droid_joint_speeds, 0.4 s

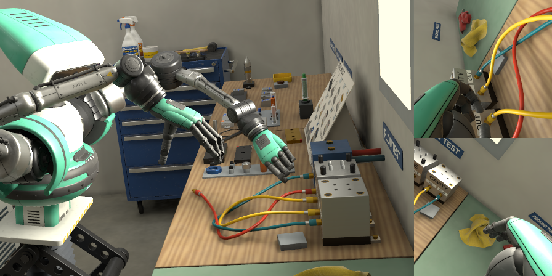R joints 8 116 27 124 101 -69 46, 437 -263 1144, 0 0 -100, 100 0 0, 96, tips 15 -12 123, 21 106 124, 4 106 125, -13 107 122, -28 104 102. L joints 118 38 -120 93 99 -25 -38, 626 80 953, 52 10 -85, -18 98 0, 8, tips 17 -31 107, 18 -64 108, 6 -43 74, -10 -40 66, -21 -39 60. Torso joints 231. Base. Camera 646 -1456 1537, -14 95 -28, 99 11 -10

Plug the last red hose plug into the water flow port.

[0.02, 0.00, 0.01, -0.01, 0.02, -0.02, -0.01, 0.00, 0.000, 0.000, 0.000, 0.000, 0.000, 0.000, 0.000, 0.000, 0.000, 0.000, 0.000, 0.000, 0.000, 0.000, 0.000, 0.25, 0.27, -0.04, 0.79, -1.65, -0.71, 2.24, 0.91, 0.000, 0.000, 0.000, 0.000, 0.000, 0.000, 0.000, 0.000, 0.000, 0.000, 0.000, 0.000, 0.000, 0.000, 0.000, -0.008, 0.000, 0.000, 0.000]
